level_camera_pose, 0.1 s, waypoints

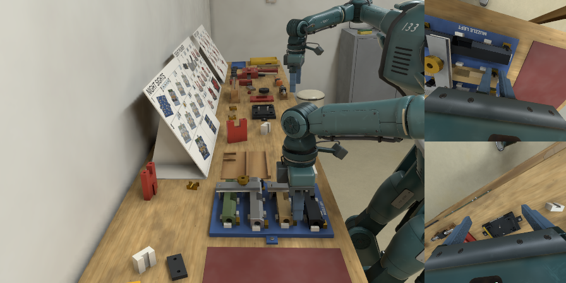R 296 387 1364, 0 100 0, -35 0 -93, 110. L 156 467 659, 0 100 0, -8 0 -100, 18. Base. Camera 510, -2 41 91, 100 6 0
R574597591500600500465500407110 L539617415500600500492500400018 B500500500

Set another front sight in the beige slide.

L540616417500600501492500400018
